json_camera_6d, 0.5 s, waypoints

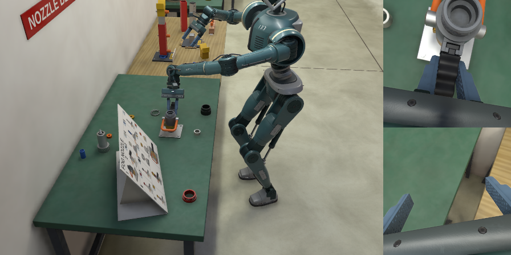R -21 -520 2191, -60 77 22, -43 -54 72, 110. L -98 -77 1854, -5 99 10, -100 -5 8, 26. Base. Camera 1114, -1 -80 -59
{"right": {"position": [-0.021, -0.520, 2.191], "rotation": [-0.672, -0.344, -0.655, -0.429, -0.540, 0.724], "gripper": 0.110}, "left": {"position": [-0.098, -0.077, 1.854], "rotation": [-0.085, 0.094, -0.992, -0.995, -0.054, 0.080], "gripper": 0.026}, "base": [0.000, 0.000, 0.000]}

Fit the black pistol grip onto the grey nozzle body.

{"right": {"position": [-0.024, -0.518, 2.191], "rotation": [-0.677, -0.342, -0.652, -0.429, -0.536, 0.727], "gripper": 0.110}, "left": {"position": [-0.098, -0.066, 1.863], "rotation": [-0.095, 0.105, -0.990, -0.995, -0.053, 0.090], "gripper": 0.001}, "base": [0.000, 0.000, 0.000]}
